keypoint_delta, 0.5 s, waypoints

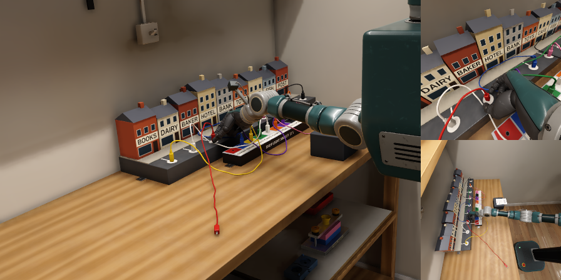R -22 485 1457, -72 69 -2, -1 2 100, 15, tips 15 26 124, 15 68 125, 7 44 72, -10 40 65, -21 39 57. Base. Camera 550, -3 32 95, 100 8 0

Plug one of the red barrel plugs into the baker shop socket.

R515475497501499504501499495t500503500i500498500m500500501r500500500l500500503 B500500500
